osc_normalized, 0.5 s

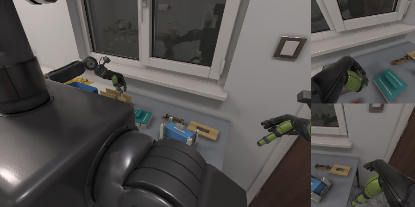R 437 -427 204, 13 56 -82, 98 -22 1, 96, tips 15 -12 123, 21 106 124, 4 106 125, -13 107 122, -28 104 102. L 550 237 158, -5 -50 -87, -100 6 2, 3, tips 15 -33 124, 16 -58 125, 6 -43 74, -10 -40 66, -21 -39 59. Base. Camera -67 -248 541, 78 35 -52, 43 -90 3

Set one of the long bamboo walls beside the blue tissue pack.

[0.000, 0.002, 0.001, 0.000, 0.000, 0.000, -1.00, 0.000, 0.000, 0.000, 0.000, 0.000, 0.000, 0.000, 0.000, 0.000, 0.000, 0.000, 0.000, 0.000, 0.000, 0.000, 0.173, 0.699, -0.071, 0.012, 0.018, 0.131, 0.92, 0.001, -0.003, 0.009, 0.002, -0.018, 0.008, 0.001, -0.003, -0.001, 0.000, -0.003, 0.005, 0.002, 0.002, 0.001, 0.000, 0.000, 0.000]
